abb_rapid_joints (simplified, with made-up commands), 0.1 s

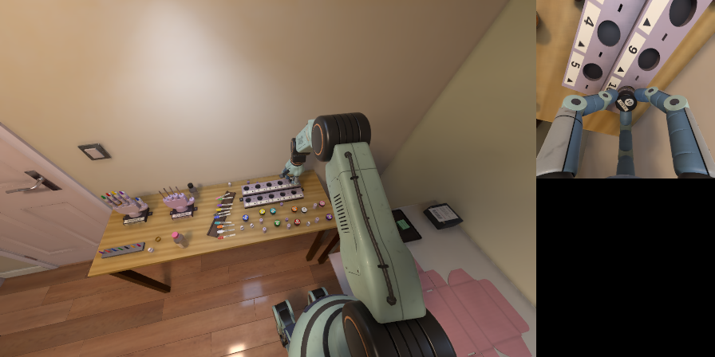R joints 11 54 78 4 32 -8, 593 -116 758, 14 -1 -99, 99 -10 14, 25, tips 0 -20 146, 19 11 146, -17 10 146. Torso joints 262. Base. Camera 46 187 1506, 61 -19 -77, -30 -95 0
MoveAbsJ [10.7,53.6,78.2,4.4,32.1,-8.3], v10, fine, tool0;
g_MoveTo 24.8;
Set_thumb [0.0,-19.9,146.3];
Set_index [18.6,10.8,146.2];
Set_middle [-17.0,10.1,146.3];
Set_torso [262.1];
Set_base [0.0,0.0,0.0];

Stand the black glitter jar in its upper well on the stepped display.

MoveAbsJ [10.6,55.5,74.3,3.5,36.6,-7.3], v200, fine, tool0;
g_MoveTo 10.3;
Set_thumb [0.0,-11.8,142.9];
Set_index [8.3,4.9,141.4];
Set_middle [-7.5,4.6,141.8];
Set_base [-0.2,0.0,0.0];
